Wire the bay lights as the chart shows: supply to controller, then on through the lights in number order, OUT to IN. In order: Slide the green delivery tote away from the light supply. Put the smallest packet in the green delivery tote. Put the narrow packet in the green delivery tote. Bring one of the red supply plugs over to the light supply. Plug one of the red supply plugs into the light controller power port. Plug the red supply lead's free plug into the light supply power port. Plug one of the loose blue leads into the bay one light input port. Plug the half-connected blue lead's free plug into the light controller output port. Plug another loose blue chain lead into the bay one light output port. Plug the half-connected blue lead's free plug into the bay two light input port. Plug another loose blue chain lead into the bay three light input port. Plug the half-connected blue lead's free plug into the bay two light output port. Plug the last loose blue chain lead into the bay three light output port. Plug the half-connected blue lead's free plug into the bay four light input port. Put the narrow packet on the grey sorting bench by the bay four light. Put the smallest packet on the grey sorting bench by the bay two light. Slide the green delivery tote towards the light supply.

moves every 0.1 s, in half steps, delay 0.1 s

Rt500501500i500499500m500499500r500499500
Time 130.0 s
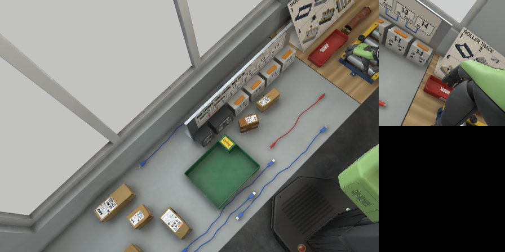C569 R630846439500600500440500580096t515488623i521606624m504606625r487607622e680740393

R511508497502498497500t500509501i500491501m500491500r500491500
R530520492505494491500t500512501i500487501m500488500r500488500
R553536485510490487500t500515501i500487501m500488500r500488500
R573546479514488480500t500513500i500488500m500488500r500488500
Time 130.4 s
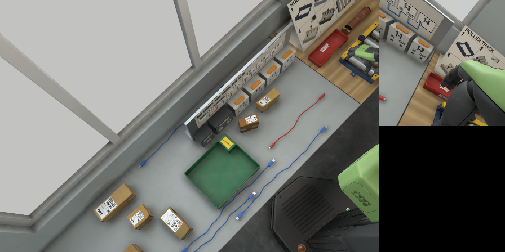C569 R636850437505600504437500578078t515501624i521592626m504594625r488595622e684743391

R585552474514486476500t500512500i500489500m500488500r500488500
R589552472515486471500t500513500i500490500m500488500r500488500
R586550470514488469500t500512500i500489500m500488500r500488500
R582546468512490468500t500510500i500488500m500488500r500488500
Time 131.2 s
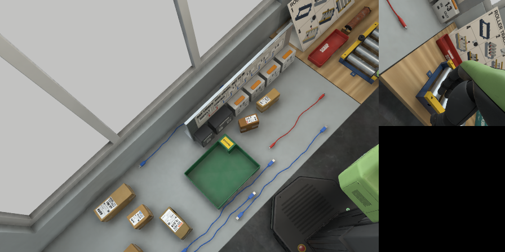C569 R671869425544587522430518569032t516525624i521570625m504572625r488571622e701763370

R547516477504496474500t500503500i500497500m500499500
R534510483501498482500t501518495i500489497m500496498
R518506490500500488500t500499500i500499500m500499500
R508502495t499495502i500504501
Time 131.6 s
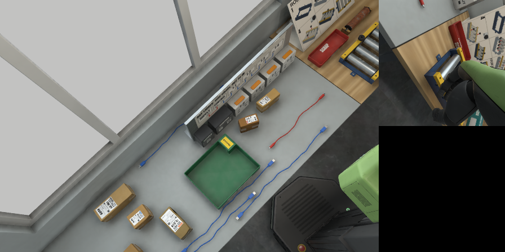C569 R679871422555580524431527568017t516533622i521563624m504568624r488570622e704766365

Rt499491502
hold
Rt500499500
B500500502
B499500507
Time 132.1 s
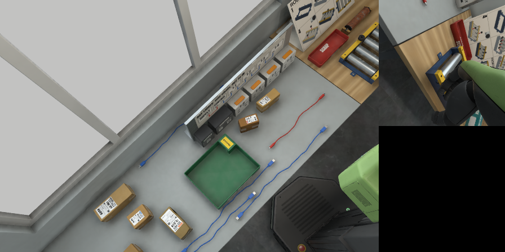C569 R679871421556579524432527568030t515524624i521569626m504569625r488570622e703766365

B498500514
B497500522
R498500499500498500500 B496500530
R497500501 B494500537
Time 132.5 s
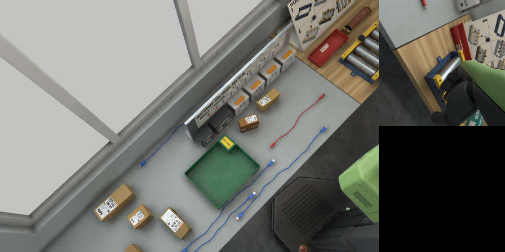C569 R674871424555579527429527564030t515524624i521569626m504569625r488570622e699766370

B493500543
B493500549
B492500556
B491499562
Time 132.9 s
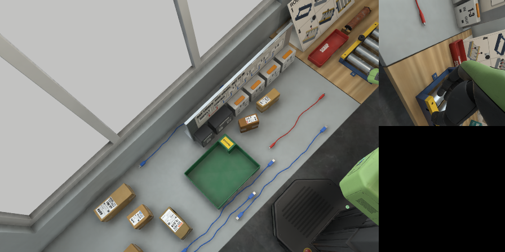C569 R657871429550579534421527554030t515524624i521569626m504569625r488570622e689767379

B490499567
R498498499 B490499570
B489499575
B488499579
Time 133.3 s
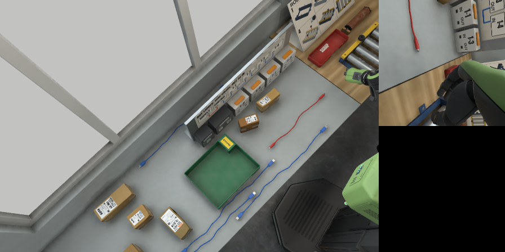C569 R631871433543579543412527538030t515524624i521569626m504569625r488570622e671766391

R498500499 B488499582
B487499584
B487499587
B487499588
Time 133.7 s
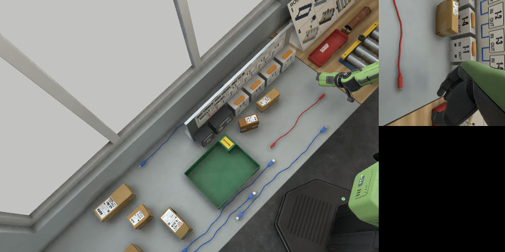C569 R599871431532579552405527516030t515524624i521569626m504569625r488570622e648767399

B487499589
B487499589
B487499589
B487499588
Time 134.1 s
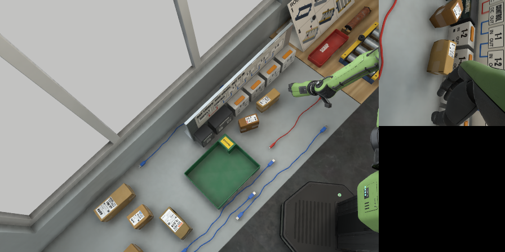C569 R566871420517579558404527491030t515524624i521569626m504569625r488570622e621766402

B487499586
B488499584
B488499581
B489499578
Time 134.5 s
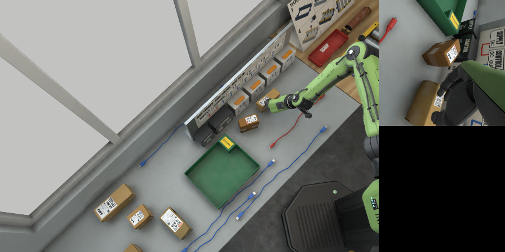C569 R538871402503579561409527468030t515524624i521569626m504569625r488570622e596766398

B489499572
B490499568
R500500500 B490499563
B492499558
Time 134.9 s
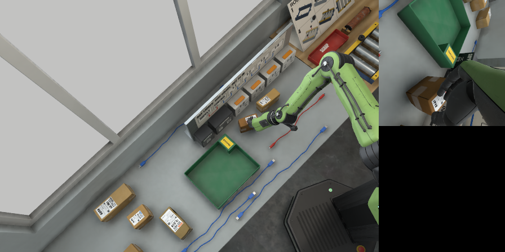C569 R518871382490579560418527450030t515524624i521569626m504569625r488570622e577766391

B492499552
R500500500 B493499546
B494499539
R502500501 B496499531
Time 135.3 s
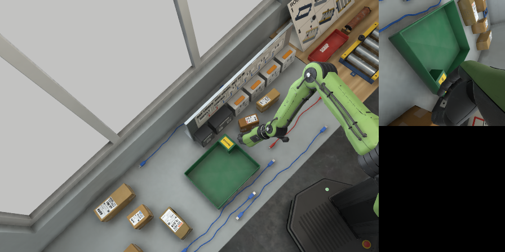C569 R507871366482579558426527439030t515524624i521569626m504569625r488570622e565766383

B497499524
B498499518
R499500502500502500500 B498500511
hold
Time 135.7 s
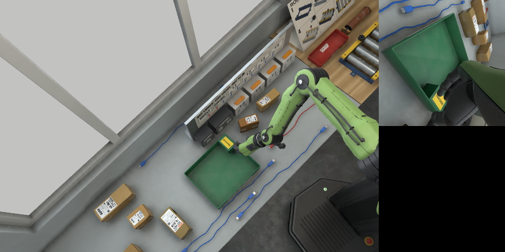C569 R503871358478579557430527434030t515524624i521569626m504569625r488570622e560766380

R502500501
hold
hold
hold
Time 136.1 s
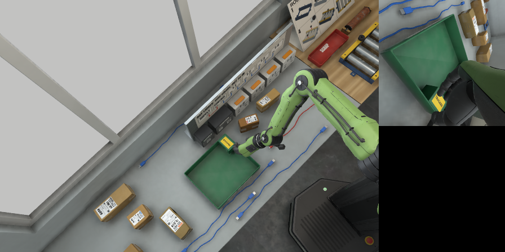C569 R503871358478579557429527435030t515524624i521569626m504569625r488570622e560767380

R498512499495502501500
R496526500486502503500
R491548499477504507500
R486564496472504511500
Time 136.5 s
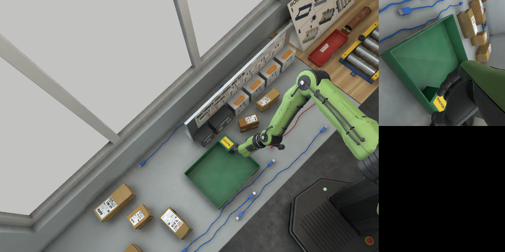C569 R502875358477582552428522434030t515524624i521569626m504569625r488570622e568775381

R485572494476502513500
R486568492481498512500
R489554491489498510500
R491538495496500507500
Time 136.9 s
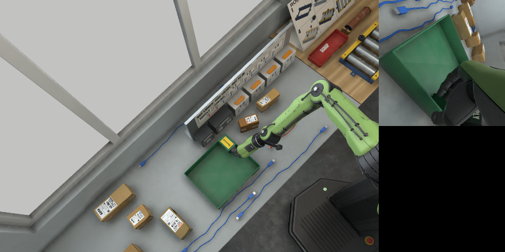C569 R500889357471588539427506432030t515524624i521569626m504569625r488570622e580795375

R493528496500502504500
R495522497
R497512498
hold
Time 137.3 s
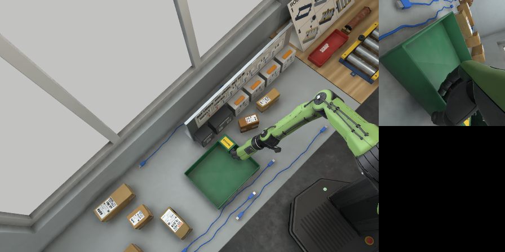C569 R498894356469587538426503433030t515524624i521569626m504569625r488570622e581801371

R500500500
R500500500500500500500
Rt500504500i500495500m500496500r500495500
Rt500505500i500494500m500495500
Rt500505500i500494500m500495500r500494500
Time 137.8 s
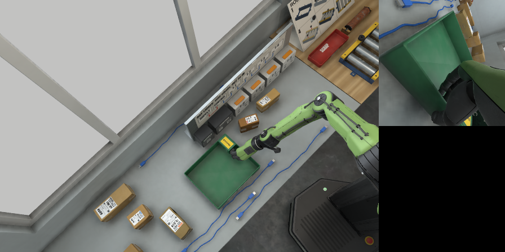C569 R498894356469587538426503433024t515527624i521565626m504566625r488566622e581801371

Rt500505500i500494500m500495500r500494500
Rt500504500i500494500m500495500r500494500
Rt500499500i500493500m500495500r500494500
Ri500493500m500495500r500494500
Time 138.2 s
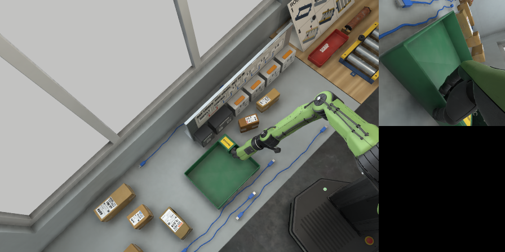C569 R498894356469587539426503433014t515530625i521558626m504560625r488559622e581801371

Ri500493500m500495500r500494500
Ri500495499m500495500r500494500
Rm500495500
Rt500503500i500498500m500499500
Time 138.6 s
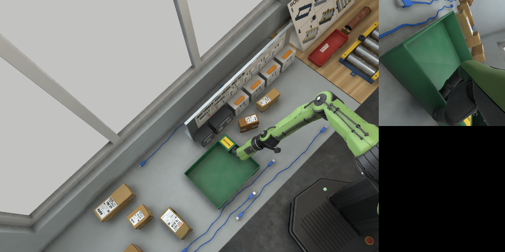C569 R498894356469587538426503433009t515528625i521550625m504554625r487552622e581801371

Rt501510498i500496499m500499499
Rt500505500i500499500m500497500
Rt501510497i499496498m500497499r500496500
Rt502518494i499491496m500495498
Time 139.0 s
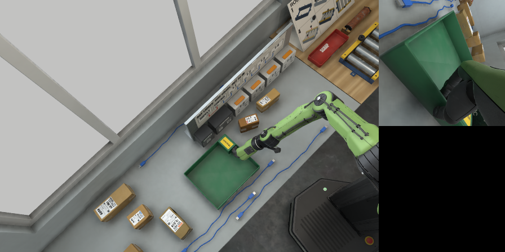C569 R498894356469587539426503433002t515533624i521549625m504551625r487550622e581801371

Rt503527489i498485493m501494496
R499500497r501495497
R490500489501500503500t503527489i497484493m500494498r501494497
R482500480501500505500i496485493m500495498
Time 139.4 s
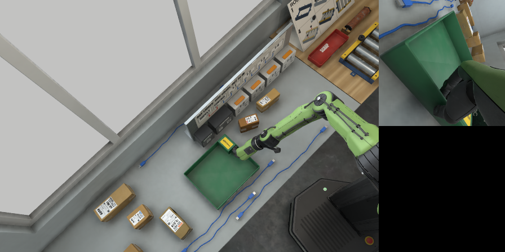C569 R498894355468587539426503433000t515534624i523547625m505548624r487548622e581802371

R474500473501500505500r501496498
R472500472501500505500t503528488r501496498
R469500470501500505500
R470502473501500505500
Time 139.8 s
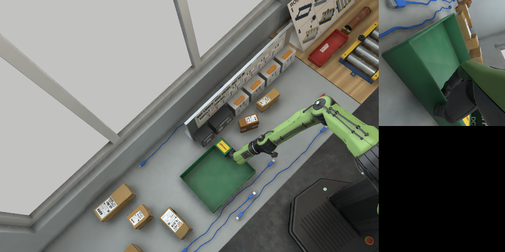C569 R492894350465585539426501433000t515534624i522547625m505548624r487548622e580806366

R470502473501500505500
R471502471501500505500
R469500470501500505500
R468500472501500505500
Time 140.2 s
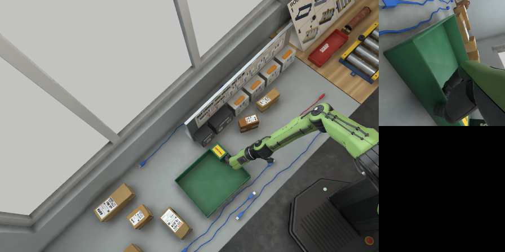C569 R486894344462583540426499433000t515534624i522547625m505548624r487548622e578811361

R468502472501500505500
R468502472
R468502472502500504500
R468502472502500504500
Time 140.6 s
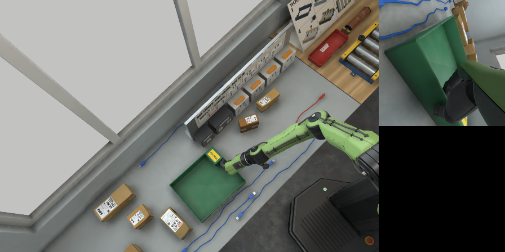C569 R481894339460582541426497433000t515534624i522547625m505548624r487548622e575815355

R468502472r501494497
R469500474501500503500
R471500478501500503500
R477502484
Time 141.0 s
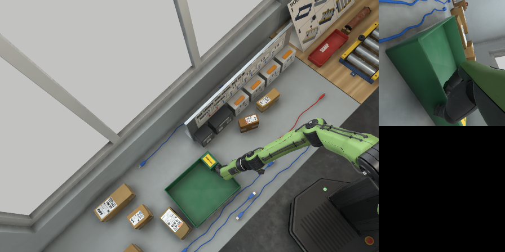C569 R475894333458581542426496433000t515534624i522547625m505548624r486548622e572818349

R485500491502500501500
hold
hold
hold
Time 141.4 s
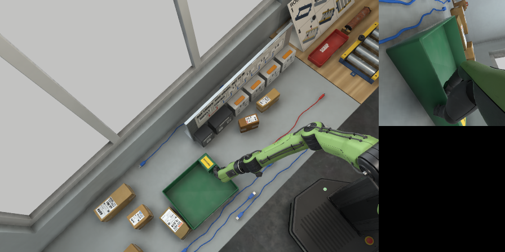C569 R473894332458580542426497433000t515534624i522547625m505548624r486548622e571819347

Rt502521492i498489495m500497498r502495498
Rt501507498i499496498m500499499r501498499
Rt500499500i500501500m500501500r500501500
Rt500498500i500502501m500502500r499502500
Rt500497500i500503501m500504500r499504500
Rt500497499i499504500m500505500r500505500
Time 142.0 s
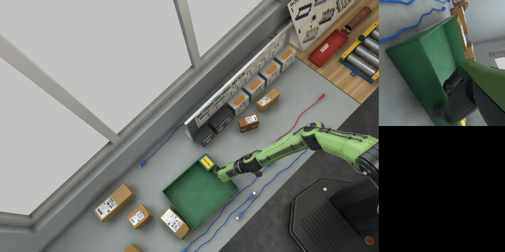C569 R473894332458580542426497433003t515531624i522549625m505550624r486549622e571819347

Rt500490500i500517501m500514501r500520500
R500500500t500490500i499518501m500514501r501523499
Rt500495500i499514500m500513501r502520499
Rt500501500i499506499r502508499
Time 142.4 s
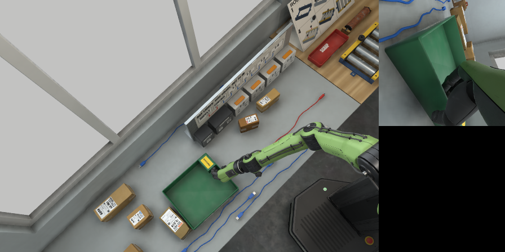C569 R473894332458580542426496433028t515522624i521566626m505564625r487570621e571819347

Rr500499501
Rr499496501
R500498500
R500484500m499500500r500498500
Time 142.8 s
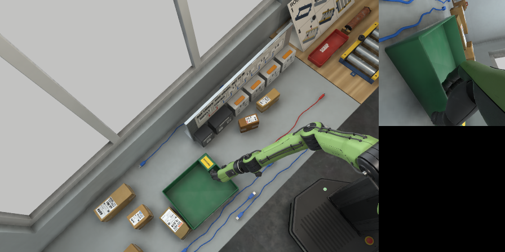C569 R473894332458580542426496433030t515524624i521569625m505569625r487571622e571819347

R500466500
R501454498502500501500
R501452498
R501458498
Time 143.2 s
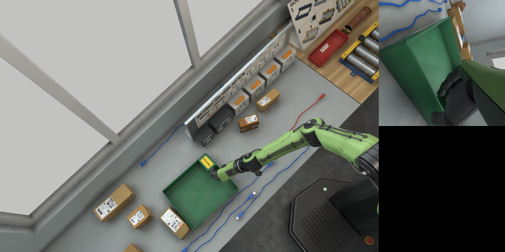C569 R473888332457580543426497433030t515524624i521569625m504569625r487570622e571815353

R500470500502500501500
R500482500
R500494500500500500500
hold
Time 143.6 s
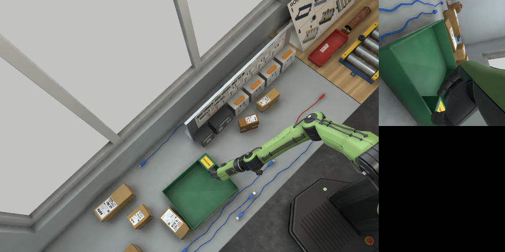C569 R473882332457579544426497433030t515524624i521569625m504569625r487570622e572813356

hold
R500480500
R500458500501500503500
R500440500
